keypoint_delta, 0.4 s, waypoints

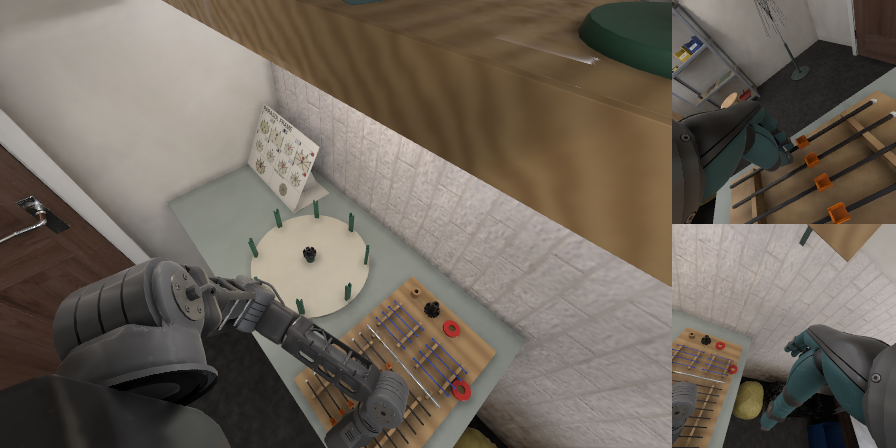R 204 340 -42, 0 100 0, 92 0 40, 96, tips 15 -12 123, 21 106 124, 4 106 125, -13 107 122. L 12 823 16, 0 100 1, 78 -1 63, 0, tips 15 -38 124, 23 -53 126, 6 -53 125, -10 -40 61. Base. Camera 1641, 0 78 63, 100 0 0

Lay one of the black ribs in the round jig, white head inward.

R500500500 L491463526500500500503500496t501490497i499506497m500504498r500499497
